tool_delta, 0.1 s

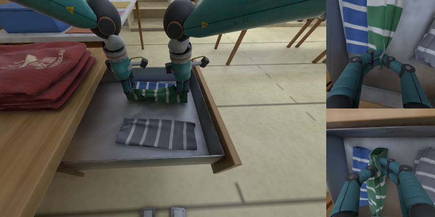R 71 299 331, 15 97 18, 11 16 -98, 0, tips 0 -8 144, 12 4 146, -12 3 145. L -131 301 335, -1 99 15, 9 15 -98, 0, tips 0 9 145, 12 -5 146, -12 -5 145. Base. Head 0 52. Camera 1038, 0 79 62, 100 0 0

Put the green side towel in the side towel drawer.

R497511509501500500500t500523486i500480489m500482490 L500510510502500500500t500474484i500520489m500518490 B500500500 E500500
